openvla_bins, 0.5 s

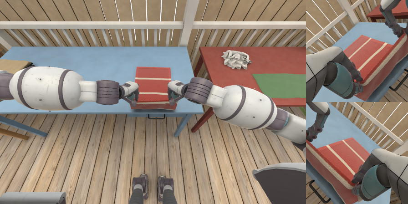R 110 -19 670, -1 50 86, -29 -83 48, 0, tips 18 45 153, 30 63 155, 7 65 155. L -109 -14 669, 1 50 86, -31 82 -48, 0, tips 22 -44 154, 31 -64 155, 6 -60 154. Base. Head 0 58. Camera 1504, 0 -53 -85

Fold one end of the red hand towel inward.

128 140 131 123 128 126 0 128 128 128 128 128 128 128 128 128 127 140 131 123 126 129 0 128 128 128 128 128 128 128 128 128 128 128 128 128 128
